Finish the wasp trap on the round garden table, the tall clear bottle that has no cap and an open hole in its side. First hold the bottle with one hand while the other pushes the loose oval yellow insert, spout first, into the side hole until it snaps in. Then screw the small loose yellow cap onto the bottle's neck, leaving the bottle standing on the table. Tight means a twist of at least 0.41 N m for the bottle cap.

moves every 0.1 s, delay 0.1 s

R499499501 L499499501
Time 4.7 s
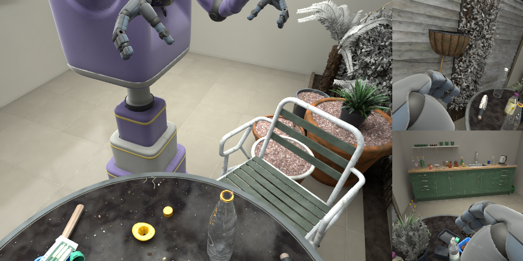C539 R476552386543575450424500435083t517489604i526592607m507592607e424483390 L554565473455566439422504562083t517511604i526408607m507408607e524584565

R498501501503503500500 L499500499499500500500
R497505500508507499500 L498502495498500501500
R496508500512511498500 L497504490497501503500
R495511500516515498500 L497505487497501504500e498501493
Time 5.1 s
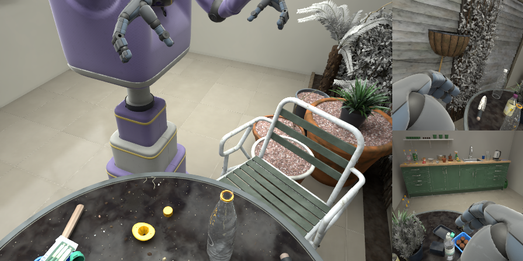C539 R475554385540579453419506441083t517489604i526592607m507592607e423484389 L553566471454564438422504562083t517511604i526408607m507408607e523584564

R495512501518517498500 L498506486496501504500e502498498
R495511502517518498500 L497505486496501504500e502498498
R495510504517519497500 L497506487496501504500e500499496
R496509504517519497500 L497506486496501504500e501498497
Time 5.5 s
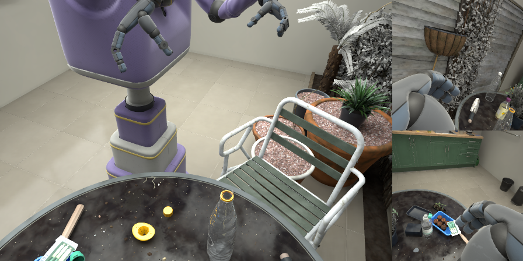C539 R473560386532588466408521468083t517489604i526592607m507592607e419490386 L552569464449557436423502563083t517511604i526408607m507408607e523584562

R497509505517518498500 L497506486496501503500e501498496
R498508505516519498500 L497506486496501503500e501499495
R499507505516520498500 L497505486495501504500e502497495
R500506506516519498500 L498505486495501504500e504495496
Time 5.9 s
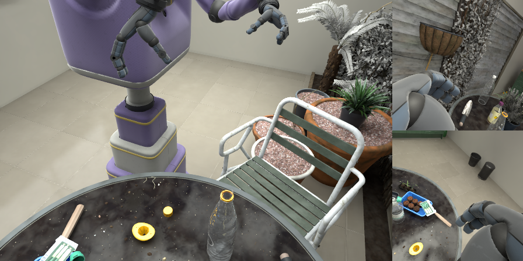C539 R472565388528594480404529503083t517489604i526592607m507592607e416495382 L551572457445550434424502565083t517511604i526408607m507408607e523584560

R501505506515519498500 L498506487496501504500e505495496
R501504506515520498500 L497507487496501504500e504495496
R502503506515520499500 L497506486496501504500e504494494
R503502506515520499500 L497505486496501504500e501496491
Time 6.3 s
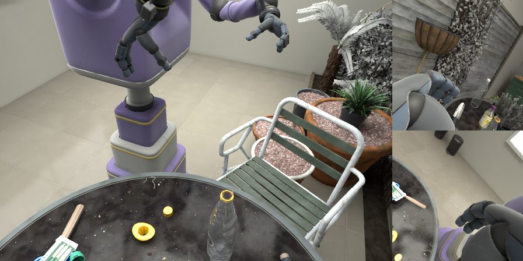C539 R473567390527596495411527538083t517489604i526592607m507592607e414501380 L550575450441542432425501566083t517511604i526408607m507408607e525582559

R504501505515520499500 L497506487496501504500
R504500504515520500500 L497506487496501503500
R505500504515520500500 L497506486496501504500
R506500504514520500500 L497505486496501504500
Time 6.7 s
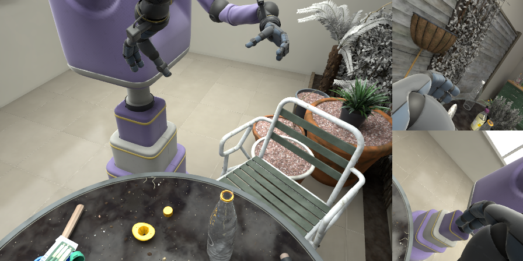C539 R475569392528596509428514568083t517489604i526592607m507592607e412506379 L549578443437535430426500567083t517511604i526408607m507408607e524581554

R506499503514521501500 L497506487496501504500
R507498502515521502500 L497506487496501504500
R507498501515520502500 L497506486496501504500
R508498500515520501500 L497506486496501504500
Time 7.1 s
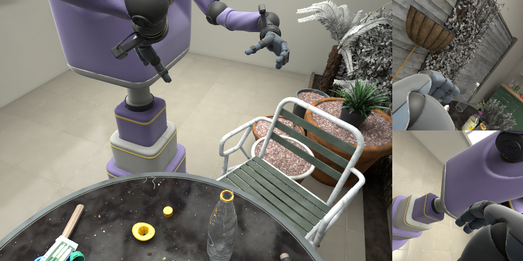C539 R478569393531593521454496589083t517489604i526592607m507592607e410510378 L548581437434526430427500569083t517511604i526408607m507408607e521582547

R508497499515520502500 L497506486495501504500
R508497498515520503500 L496505486495501503500e498493483
R508497497514520503500 L497505487496501503500e501490485
R509496496514520503500 L498505487496501504500e500488482
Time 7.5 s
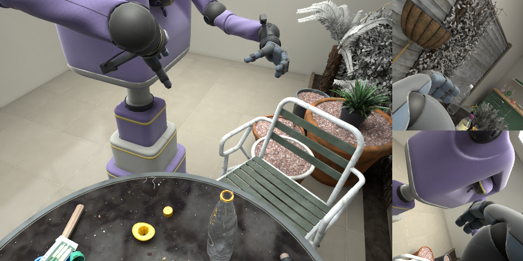C539 R482568391536588531483473595083t517489604i526592607m507592607e408515377 L547584430431518429428500570083t517511604i526408607m507408607e518580539

R509496495515520503500 L497505486496501504500e497487478
R508497493516519503500 L497506486496501504500e496484476
R508497492516519504500 L497505488497501504500e497482476
R508497491516519504500 L497503491497500503500e497482479
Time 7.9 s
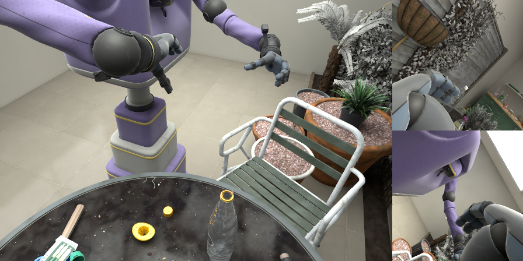C539 R487567388543581539513451586083t517489604i526592607m507592607e405519377 L546587423429509430430500571083t517511604i526408607m507408607e518575530

R508497491516519504500 L498501496498500501500e498486485
R507498490516519505500 L498500500e499493492
R506499488516519505500
R506498487517518505500
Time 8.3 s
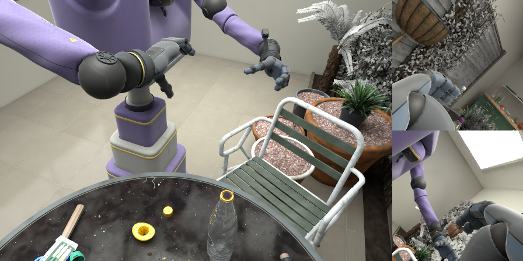C539 R490567383550574545540434564083t517489604i526592607m507592607e402523377 L546588420429506430430500571083t517511604i526408607m507408607e517570524

R506499487517518505500
R506500486517518505500
R504501485517517505500
R503502484518517505500
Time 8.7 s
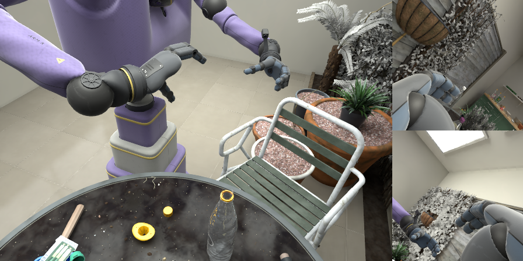C539 R494567376558565549559425531083t517489604i526592607m507592607e399526377 L546588420429506430430500571083t517511604i526408607m507408607e517570524

R503502484518517504500e498502500
R502503483518517504500 Le500498498
R501504483518517505500
R501505483519516505500
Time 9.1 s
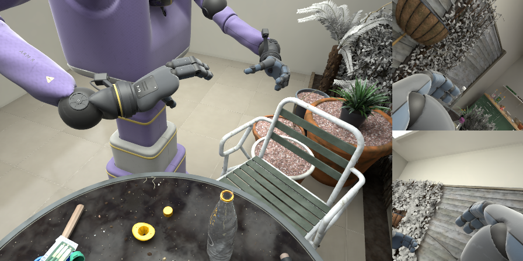C539 R495569368567555550567426493083t517489604i526592607m507592607e397528378 L546588420429506430430500571083t517511604i526408607m507408607e517570524

R500504483519515504500e500500499
R499506483519515505500e498501499
R498507484519516505500e495504501
R497508484519515504500
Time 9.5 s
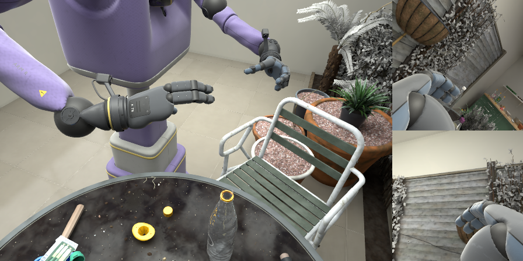C539 R496572359575546548566439456083t517489604i526592607m507592607e395530378 L546588420429506430430500571083t517511604i526408607m507408607e517570524

R496509483520515504500
R495510483520515504500
R494510485520515503500
R494510486520514503500
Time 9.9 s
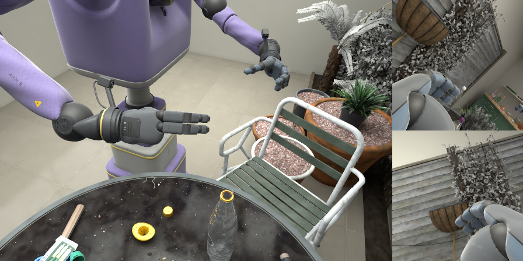C539 R494577351583536542555460426083t517489604i526592607m507592607e393532379 L546588420429506430430500571083t517511604i526408607m507408607e517570524

R493511486520514503500
R492513486520514503500
R492512488519513502500
R494509491515510501500
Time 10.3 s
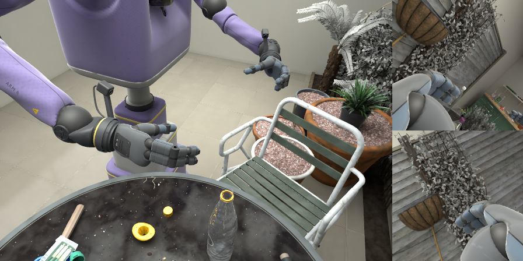C539 R492583344590527534538489408083t517489604i526592607m507592607e391533380 L546588420429506430430500571083t517511604i526408607m507408607e517570524

R496505496509506501500
hold
R499497501500501500500
hold
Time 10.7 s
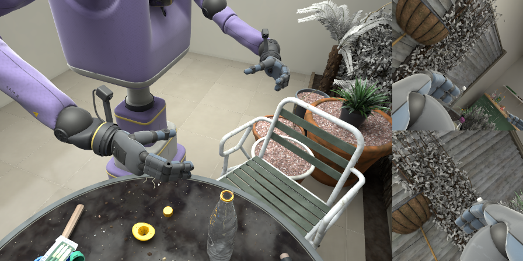C539 R491585342592525529530500405083t517489604i526592607m507592607e391533380 L546588420429506430430500571083t517511604i526408607m507408607e517570524

R499498502500500500500
hold
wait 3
R499500502e502501499 L499500502e499500497
R499504502e501506499 L499504502e498505497
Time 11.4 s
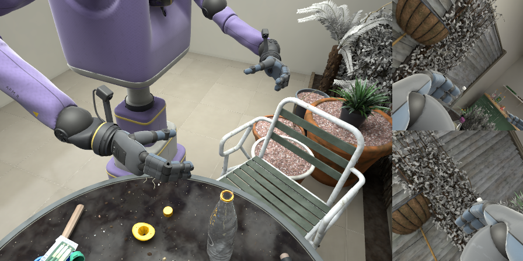C539 R491585341592525529530500405083t517489604i526592607m507592607e391533380 L546588420429506430430500571083t517511604i526408607m507408607e517570524

R499508501e501511500 L498509502e498511497
R499511501e499516500 L498512502e498516498
R499515501e499520500 L499516502e499519498
R499519502e501521499 L499520502e499521497
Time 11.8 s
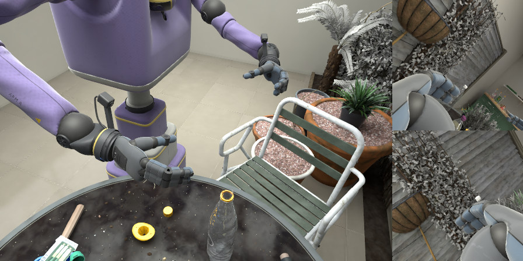C539 R491590341592525529530500405083t517489604i526592607m507592607e391538380 L546592420429506430430500571083t517511604i526408607m507408607e516575524

R499523502e503520499 L499523502e499521496
R499521502e494536504 L499522502e499520496
R499517502e492534505 L499520502e500521498
R497518502e494529503 L498518502e500523500
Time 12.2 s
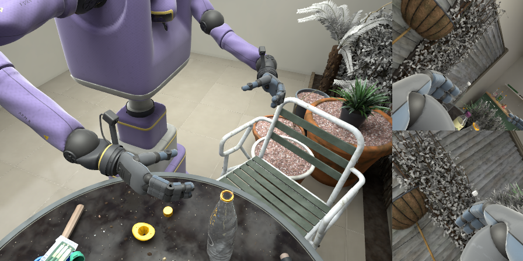C539 R491600341592524529530500405083t517489604i526592607m507592607e390550381 L546603420429506430430500571083t517511604i526408607m507408607e515585523

R499516502e497527502 L499518503500500501500e500524500
R499516502e496527503 L500517502e500524500
R499517502e497526502 L499517502e500525500
R499519502e499525502 L499519502e500524499
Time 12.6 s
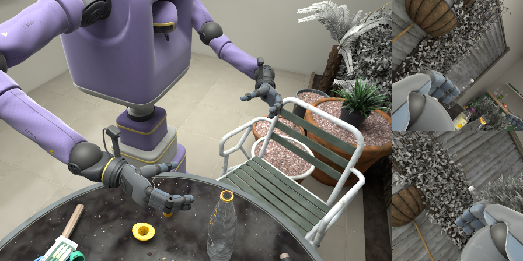C539 R491609341592525529530500405083t517489604i526592607m507592607e388563382 L546612420429506430430499571083t517511604i526408607m507408607e515596523

R499517502e499524501 L499519502e500524499
R499518502e500523501 L499518501e500524499
R499518502e500523501 L499518502e500525500
R499517502e500522501 L499518502e500525500
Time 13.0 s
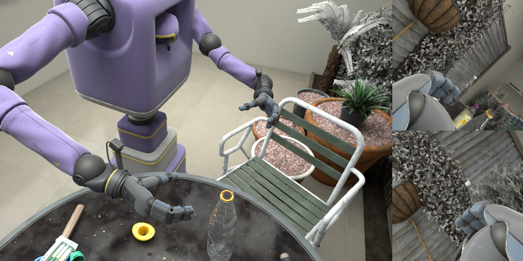C539 R491618341592525529530501405083t517489604i526592607m507592607e387575383 L546621420429506430430499571083t517511604i526408607m507408607e514608523

R499519501e501522501 L499519502e500524499
R499518501e501522500 L499518502e501523499
R499517501e501520500 L499518501e501523499
R499516502e500520500 L499517501e501524500
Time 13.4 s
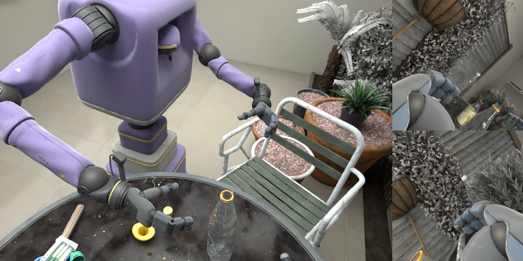C539 R491627341592525529530501405083t517489604i526592607m507592607e386585384 L546630420429506430430499571083t517511604i526408607m507408607e514619524

R499518502e501521500 L499518502e500525500
R499517502e501521500 L499518502e500525499
R499517501e501521500 L499518501e501524499
R499517501e501520500 L499517501e501524500
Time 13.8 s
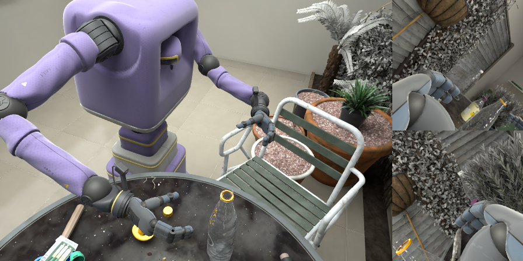C539 R491636341592525529530501405083t517489604i526592607m507592607e386594384 L546639420429506430430499571083t517511604i526408607m507408607e514631524

R499517501e501520500 L499518502e501525500
R499517502e502520500 L499518502e501525499
R499519502e502520500 L499519502e501525499
R500518501e502520500 L500518501e501524499
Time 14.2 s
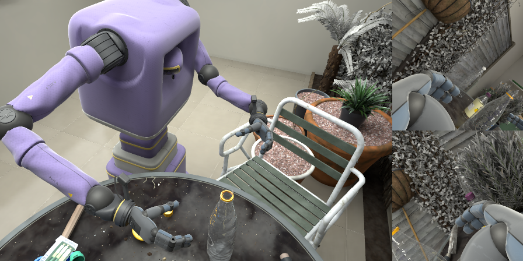C539 R491645341592525529530501405083t517489604i526592607m507592607e386604385 L546647420429506430430499571083t517511604i526408607m507408607e514642525

R499518501e502520500 L500518501e501525499
R499518501e502520500 L499518502e501526499
R499518502e502521500 L499518502e501526499
R500516502e501520501 L499517501e501525499
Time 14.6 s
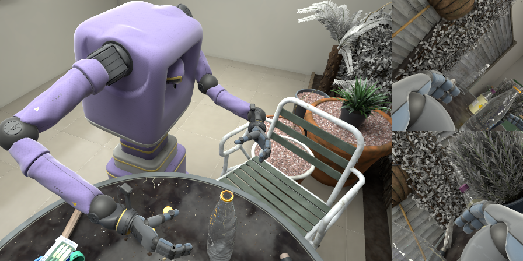C539 R491654341592525529530501405083t517489604i526592607m507592607e386613386 L546656420429506430430499571083t517511604i526408607m507408607e514654525

R499513501e501518501 L499514501e501525499
R499510501499500500500e501515501 L499510502e501523500
R499506502e501511500 L499506502500500499500e501515499
Re501505500 L499502502e500505498
